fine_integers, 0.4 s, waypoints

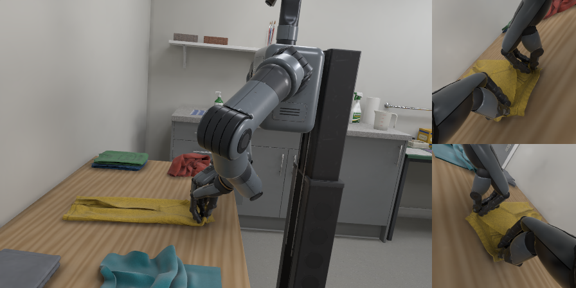R 266 -43 800, 4 1 -100, 85 52 4, 0, tips 15 39 123, 24 54 125, 6 55 125, -13 48 121. L 262 72 800, 3 -3 -100, -91 41 -4, 0, tips 15 -39 124, 24 -51 125, 6 -52 125, -13 -48 121. Base. Camera 277 1073 1277, -4 -97 -22, -100 2 9
26587,-4341,79962,15287,27137,435,0,1545,3905,12322,2408,5381,12490,560,5518,12473,-1266,4828,12149,26177,7230,80035,-17003,26264,-629,0,1463,-3893,12438,2377,-5053,12494,560,-5233,12467,-1261,-4759,12134,0,0,0

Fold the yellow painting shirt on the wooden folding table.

26981,-4338,82870,15626,27722,-1555,0,2288,7891,10001,2209,2989,11268,560,4142,11751,-1268,4842,12109,26580,7369,82737,-17414,26824,1315,0,2368,-8285,9924,2182,-2412,11104,560,-3947,11798,-1211,-4717,12116,14,0,-4
